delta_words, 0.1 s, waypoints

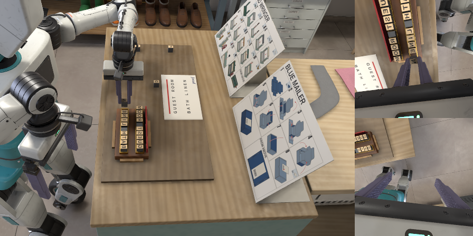R -211 716 420, 0 100 0, -25 0 -97, 128. L -102 913 834, 0 100 -1, -100 0 -8, 21. Base. Camera 1893, 8 76 64, 100 -10 0

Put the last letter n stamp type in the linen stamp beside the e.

R right 0 L down 4 near 3 tipaway 0 close 3 B500500500
